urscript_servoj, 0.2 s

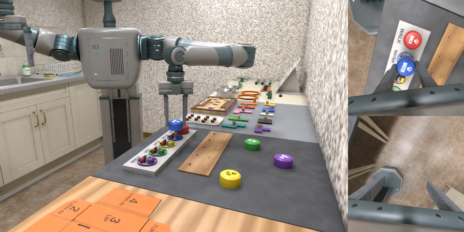R joints 127 56 -100 124 -61 96 -112, 441 -279 315, 0 0 -100, 0 -100 0, 128. L joints 80 66 -82 132 -94 92 70, 444 327 83, 0 0 -100, -8 100 0, 56. Torso joints 699. Base. Camera 1416 322 387, -96 0 -27, 0 100 0
servoj([2.2224, 0.9774, -1.7380, 2.1612, -1.0626, 1.6835, -1.9593]) # right
rq_move(0) # right
servoj([1.3941, 1.1549, -1.4252, 2.2983, -1.6358, 1.6074, 1.2145]) # left
rq_move(143) # left
set_torso([0.699])
set_base([0.000, 0.000, 0.0000])

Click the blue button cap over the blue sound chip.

servoj([1.3859, 1.1539, -1.4282, 2.3028, -1.6426, 1.5998, 1.2207]) # left
rq_move(163) # left
set_base([0.000, 0.000, 0.0003])
